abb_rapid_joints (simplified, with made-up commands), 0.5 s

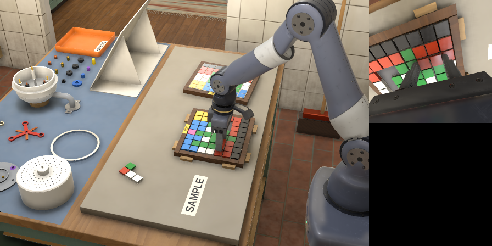R joints 20 39 96 1 46 -19, 459 -141 60, 0 1 -100, 3 100 1, 51. Torso joints 501. Base. Camera 276 1036 1035, 20 -77 -61, -97 -25 0
MoveAbsJ [20.0,38.6,95.7,1.1,45.8,-19.0], v10, fine, tool0;
g_MoveTo 51.3;
Set_torso [501.5];
Set_base [0.0,0.0,0.0];

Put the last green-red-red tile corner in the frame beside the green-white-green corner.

MoveAbsJ [20.0,38.7,95.9,1.1,45.6,-19.0], v10, fine, tool0;
g_MoveTo 66.3;
Set_base [-0.1,-0.1,0.0];
